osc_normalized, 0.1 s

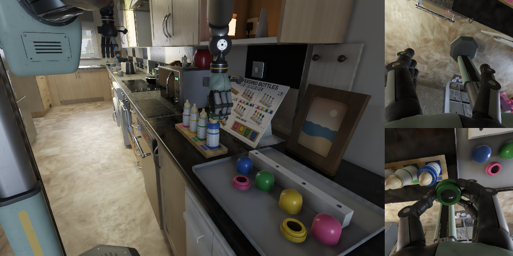R 507 -297 1108, 0 0 -100, -31 -95 0, 48, tips 0 -34 144, 23 23 146, 0 32 146, -23 23 146. L 364 318 1299, 0 1 -100, 0 -100 -1, 126, tips 0 76 145, 23 -74 147, 0 -74 147, -23 -74 147. Base. Camera -18 -794 1331, 59 72 -37, 77 -63 0

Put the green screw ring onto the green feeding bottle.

[0.046, 0.104, 0.040, -0.004, -0.003, 0.280, 0.47, 0.000, 0.000, 0.000, 0.000, 0.000, 0.000, 0.000, 0.000, 0.000, 0.000, 0.000, 0.000, 0.000, 0.000, 0.000, 0.000, 0.000, 0.000, -1.00, 0.000, 0.000, 0.000, 0.000, 0.000, 0.000, 0.000, 0.000, 0.000, 0.000, 0.000, 0.000, 0.000, 0.000, 0.000]
